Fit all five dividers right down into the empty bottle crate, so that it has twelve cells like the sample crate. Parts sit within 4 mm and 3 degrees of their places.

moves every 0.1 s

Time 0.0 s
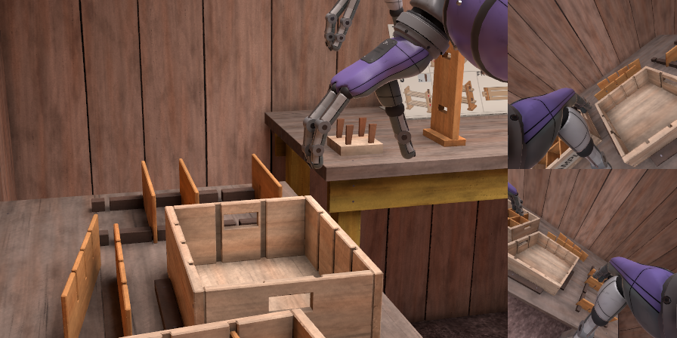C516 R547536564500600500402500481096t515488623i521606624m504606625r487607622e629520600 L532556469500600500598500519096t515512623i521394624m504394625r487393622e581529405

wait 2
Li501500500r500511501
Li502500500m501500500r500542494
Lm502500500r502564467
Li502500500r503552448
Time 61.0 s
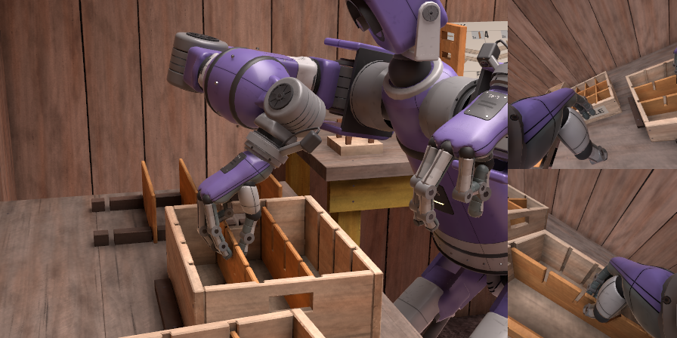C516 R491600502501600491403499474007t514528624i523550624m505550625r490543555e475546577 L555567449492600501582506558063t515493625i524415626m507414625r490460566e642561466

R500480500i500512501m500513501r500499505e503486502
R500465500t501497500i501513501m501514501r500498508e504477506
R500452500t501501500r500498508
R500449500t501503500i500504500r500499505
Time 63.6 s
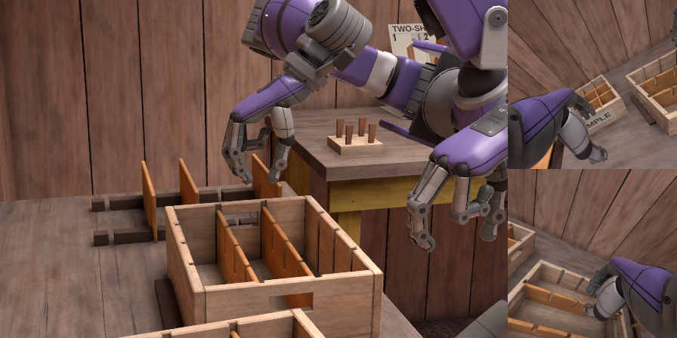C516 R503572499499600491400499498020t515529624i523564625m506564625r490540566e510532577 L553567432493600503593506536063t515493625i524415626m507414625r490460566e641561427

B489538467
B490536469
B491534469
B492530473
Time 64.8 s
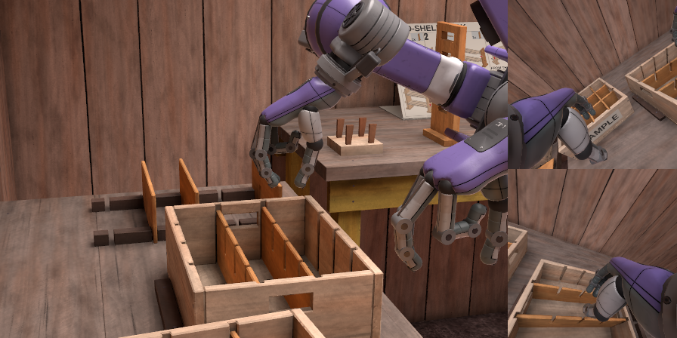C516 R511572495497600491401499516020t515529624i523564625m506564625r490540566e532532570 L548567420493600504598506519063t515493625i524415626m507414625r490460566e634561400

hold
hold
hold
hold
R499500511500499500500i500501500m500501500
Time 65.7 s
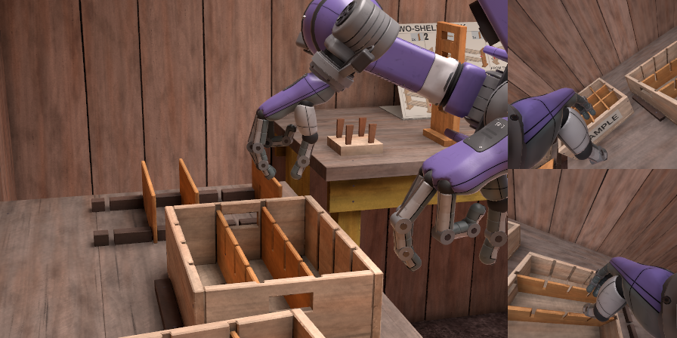C516 R510573509498600492401498511021t515529624i523565625m506565625r490540566e532534585 L548567420493600504598506519063t515493625i524415626m507414625r490460566e634561400

R497502554501495499500e514508556
R497502553502495499500e517511555
R497502554502495499500e520515553
R497502554502495500500e525515552
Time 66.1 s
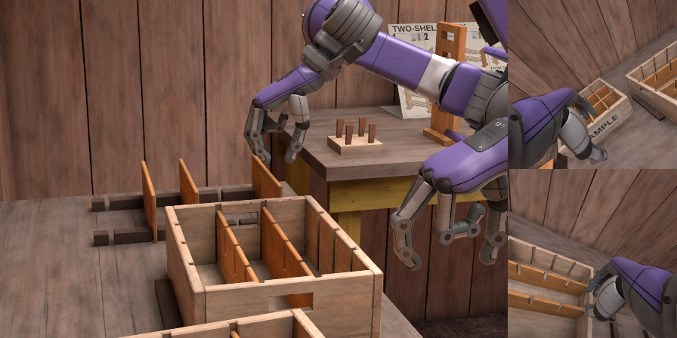C516 R509573531499600494400499503021t515529624i523565625m506565625r490540566e538539608 L548567420493600504598506519063t515493625i524415626m507414625r490460566e634561400

R497502554501495500500e530516551
R497502554501495499500e533517547
R497502554502495499500e535519543
R497503554502495500500e538519539
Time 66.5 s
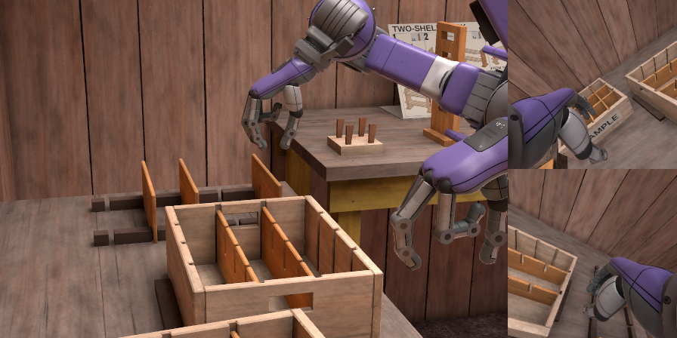C516 R507574554499600495400499496021t515529624i523565625m506565625r490540566e552546628 L548567420493600504598506519063t515493625i524415626m507414625r490460566e634561400

R497502553501495500500e539517533
R497501554501494500500
R497502553502494500500
R497503553502495500500
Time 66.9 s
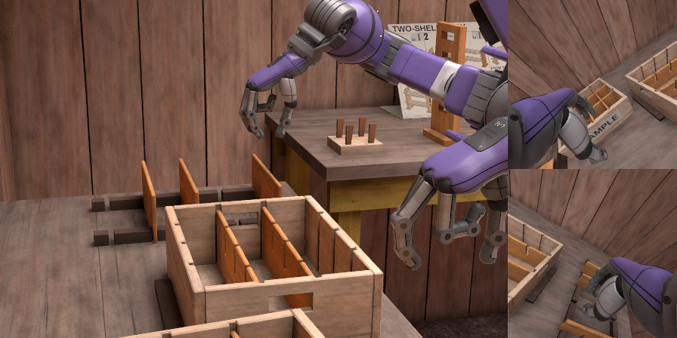C516 R506575576499600497401499487021t515529624i523565625m506565625r490540566e568554641 L548567420493600504598506519063t515493625i524415626m507414625r490460566e634561400

R497504552501495500500
R497512551501495499500
R497521545502495500500
R498531529502496500500
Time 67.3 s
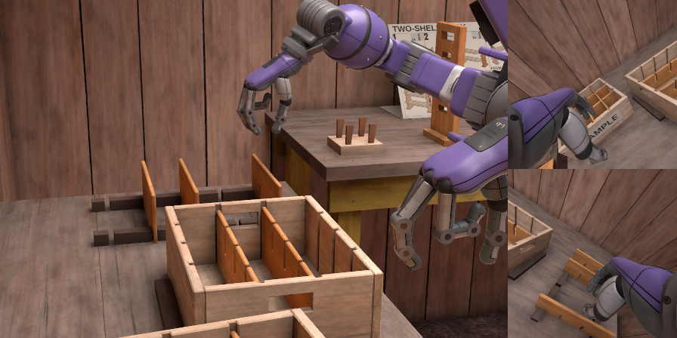C516 R504580597500600499402500480021t515529624i523565625m506565625r490540566e582560647 L548567420493600504598506519063t515493625i524415626m507414625r490460566e634561400

R500534512501497500500
R500528502501498500500
R500520500
R500510500
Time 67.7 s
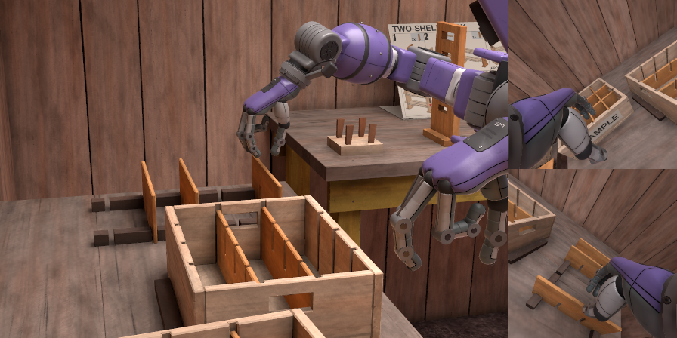C516 R504592600500600500403500477021t515529624i523565625m506565625r490540566e587562648 L548567420493600504598506519063t515493625i524415626m507414625r490460566e634561400

hold
hold
hold
hold
R500509499
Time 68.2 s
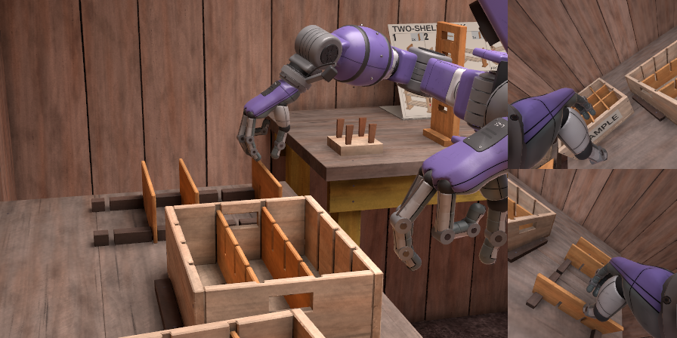C516 R504593600500600500403500477021t515529624i523565625m506565625r490540566e587562648 L548567420493600504598506519063t515493625i524415626m507414625r490460566e634561400

R500519499499499500500t500502500i500499500m500497500
R500527499t500504500i500497500m500495500
R500527500t500504500m500495500
R501522500t500504500i500497500m500495500
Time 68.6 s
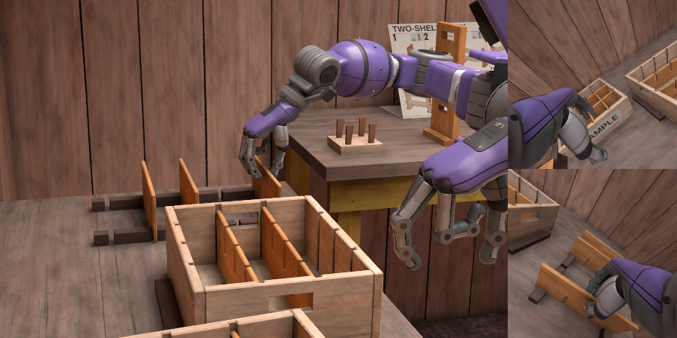C516 R504602600500600499403500476015t515532624i523563625m506561625r490540566e589563649 L548567420493600504598506519063t515493625i524415626m507414625r490460566e634561400

R500514500t500504500i500496500m500495500
R500506500t500504500m500495500
R500502500t500504500i500496500m500495500
Rt500504500i500496500m500494499
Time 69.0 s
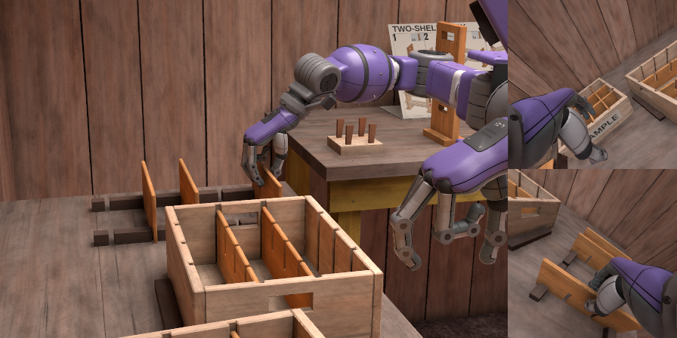C516 R504606600500600499403500476006t515536625i523558625m506556626r490540566e590563649 L548567420493600504598506519063t515493625i524415626m507414625r490460566e634561400

Rt500499500i500496500m500500499
Ri500496500
Ri500496500
R500499500t500502499i500498500
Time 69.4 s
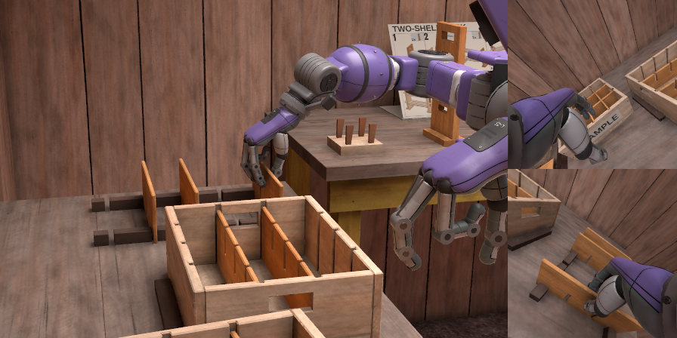C516 R504606600500600499403500476006t515534625i524554626m506556625r490540566e590563649 L548567420493600504598506519063t515493625i524415626m507414625r490460566e634561400

R500489500t500509498i500498499m500497499
R500476500t501516495i499496498m500494498r500500497
R499460500t502519494i498493497m499492497
R499449500t502516494i498492496m499492496r500500497
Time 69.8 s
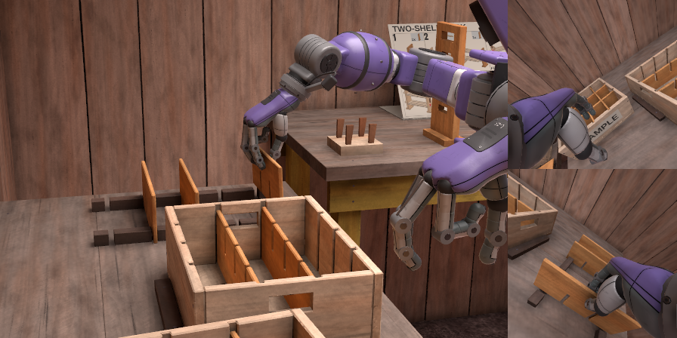C516 R504597600500600499403500476002t515538624i524555625m506555625r490540564e589562649 L548567420493600504598506519063t515493625i524415626m507414625r490460566e634561400

R500443500t502516494i498491496m499491495r500500497
R500444498500499500500m500491496
R500453492500493500500m500492496r500500497
R499463484501486500500
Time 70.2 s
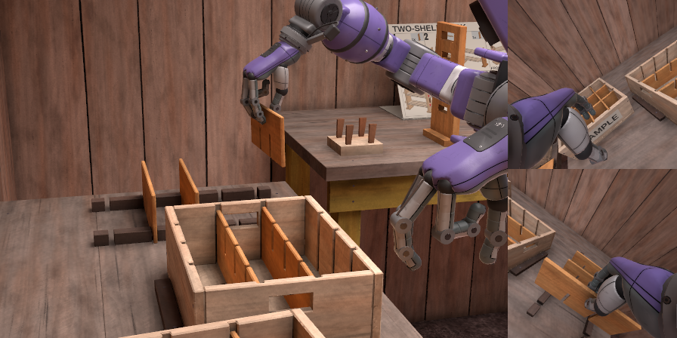C516 R504572598499600499405499470002t515538624i524555625m506555625r490540560e581559647 L548567420493600504598506519063t515493625i524415626m507414625r490460566e634561400

R498478475501482501500r500501497e481489493 Le500501500
R497489467500481501500e482489492
R498497464500481501500
R498501462500480501500r500501498
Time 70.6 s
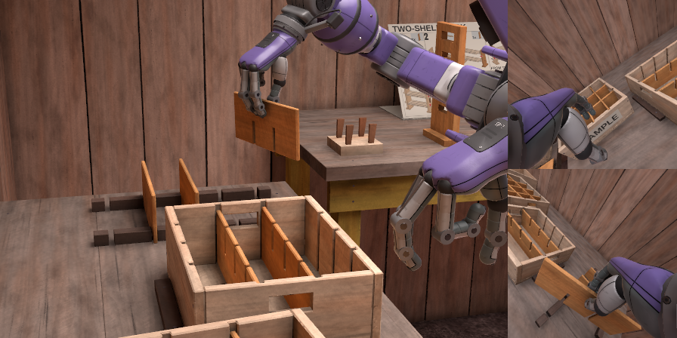C516 R504568586499600500414499448002t515538624i524555625m506555625r490541558e573555644 L548567420493600504598506519063t515493625i524415626m507414625r490460566e634561400

R497502462500480501500
R497502463500480501500
R498502462500480501500
R498503462500481501500e479494487
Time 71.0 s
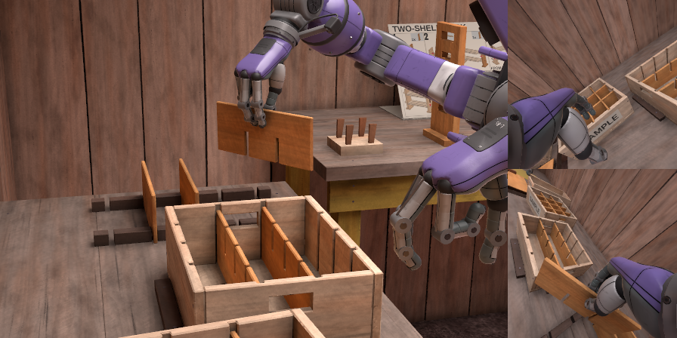C516 R503569568497600500436498423002t515538624i524555625m506555625r490542556e564553639 L548567420493600504598506519063t515493625i524415626m507414625r490460566e634561400

R498503463500481501500e479494486
R498502463500481501500e477494483
R498502463500481501500e476495481
R497502463500480501500
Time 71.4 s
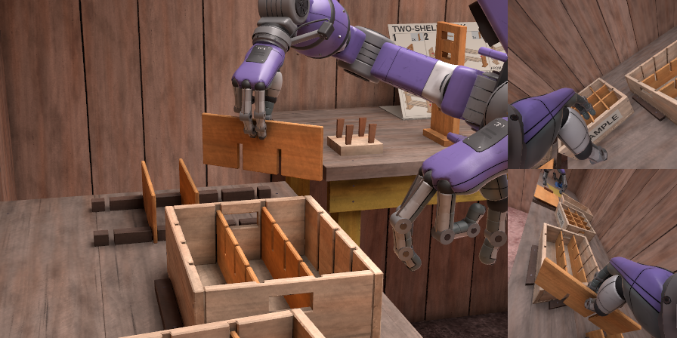C516 R502570553496600499459498409002t515538624i524555625m506555625r490542556e554550632 L548567420493600504598506519063t515493625i524415626m507414625r490460566e634561400

R497503462500480501500
R498503462500480501500
R498502463500481501500
R498502462500480501500
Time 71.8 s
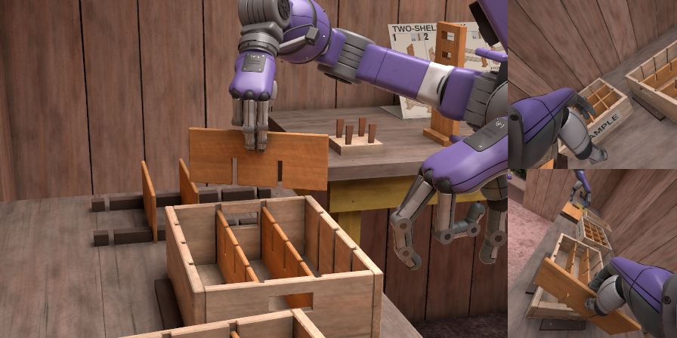C516 R501571537495600499487498401002t515538624i524555625m506555625r490542556e543550620 L548567420493600504598506519063t515493625i524415626m507414625r490460566e634561400

R497502463499481501500e478497469
R497503463499481501500
R498502466500482502500
R499502471500485501500
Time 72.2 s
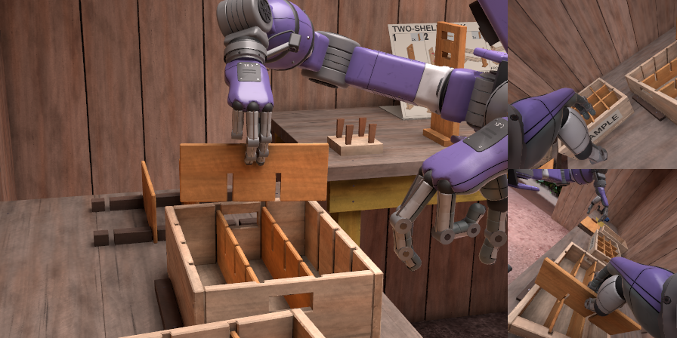C516 R500572522494600497514498401002t515538624i524555625m506555625r490542556e535549607 L548567420493600504598506519063t515493625i524415626m507414625r490460566e634561400

R499501479500489501500
R499501486500493501500
R499500493t502515495m499491496r500501500
R500500498500499500500
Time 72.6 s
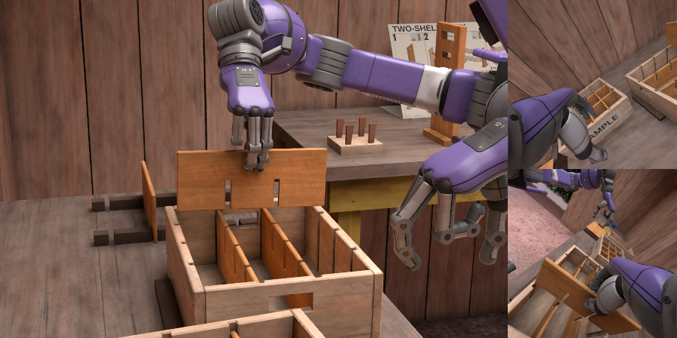C516 R499573517493600496523498403002t515538624i524555625m506554625r490543556e531550600 L548567420493600504598506519063t515493625i524415626m507414625r490460566e634561400

hold
hold
R500501500500498502500
R500504500500496504500
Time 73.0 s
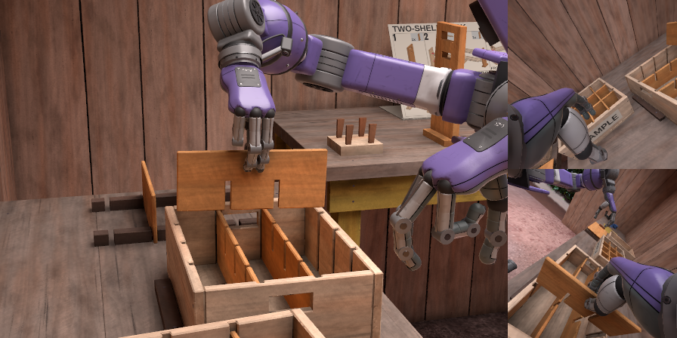C516 R500573517493600496524498403002t515537624i524555625m506554625r490543556e531550599 L548567420493600504598506519063t515493625i524415626m507414625r490460566e634561400

R500506500500497504500
R500507500
R500507500
R501507500
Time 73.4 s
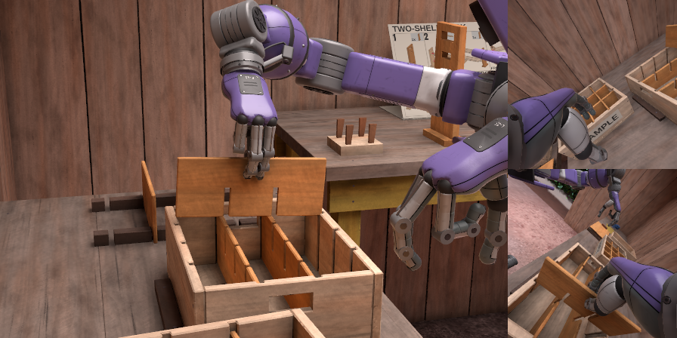C516 R500576517489599496527499404002t515537624i524555625m506554625r490543556e531551600 L548567420493600504598506519063t515493625i524415626m507414625r490460566e634561400

R501506500500500499500
R501505501
R500505500501500498500
R499504500501500498500e500498499
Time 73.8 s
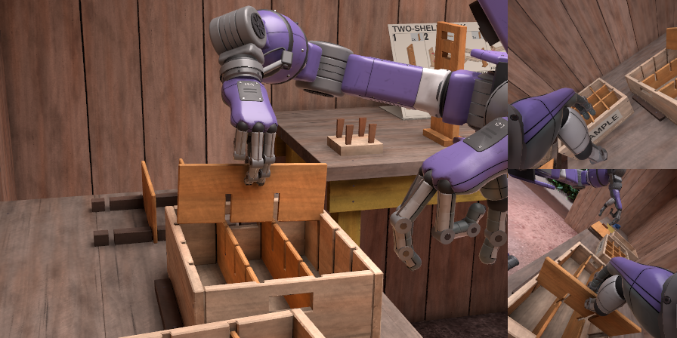C516 R500578517491600497527499404002t515537624i524555625m506554625r490543556e531553600 L548567420493600504598506519063t515493625i524415626m507414625r490460566e634561400

R498504499501500497500
R498503500
R499502499500500499500
hold
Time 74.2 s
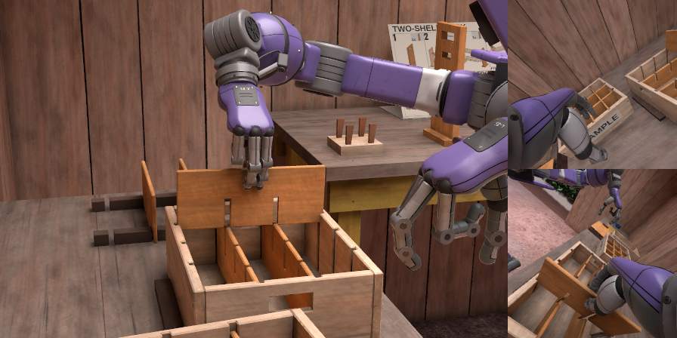C516 R499580517494600497527499404002t515537624i524555625m506554625r490543556e531552600 L548567420493600504598506519063t515493625i524415626m507414625r490460566e634561400

R500500500
hold
R500501500
R499505500501500498500
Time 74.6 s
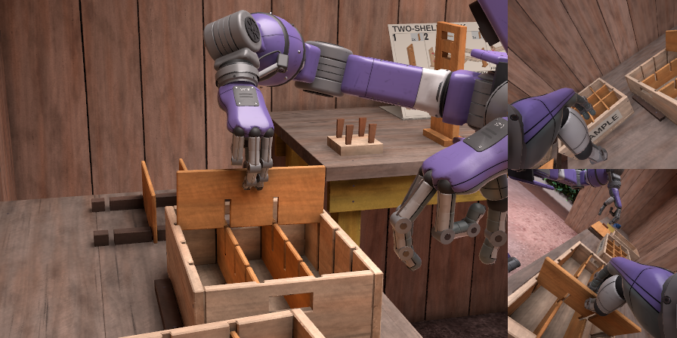C516 R499580517494600497527499404002t515537624i524555625m506554625r490543556e531553600 L548567420493600504598506519063t515493625i524415626m507414625r490460566e634561400

R498510500501499497500
R498516499
R498519499500500499500
R499522500
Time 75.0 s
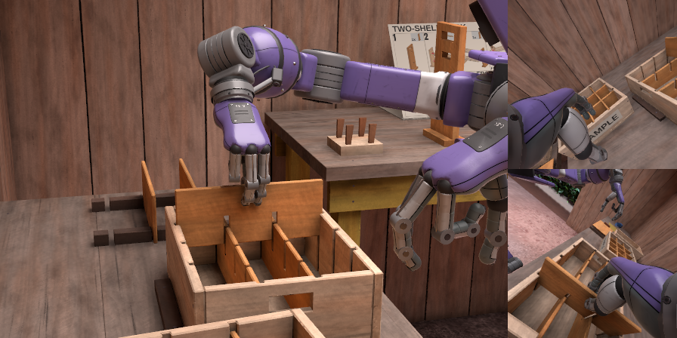C516 R498587517497600498527499404002t515537624i524555625m506554625r490543556e530556599 L548567420493600504598506519063t515493625i524415626m507414625r490460566e634561400

R500524501t501515495m500491495
R500526500e501510504
R500525500
R500522500
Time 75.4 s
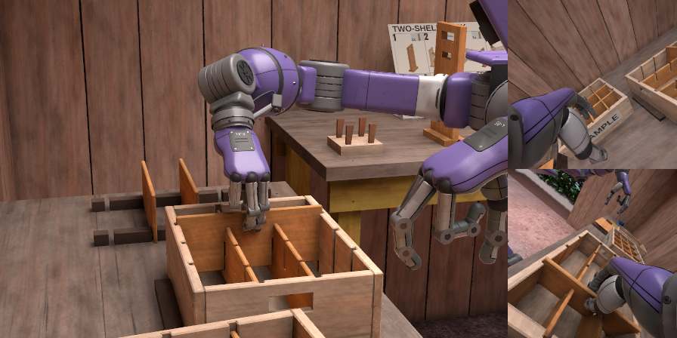C516 R499597517497600498528499404002t516537624i524555625m507554625r490543556e530560600 L548567420493600504598506519063t515493625i524415626m507414625r490460566e634561400

R500517500
R500511501
R500507501
R500503500
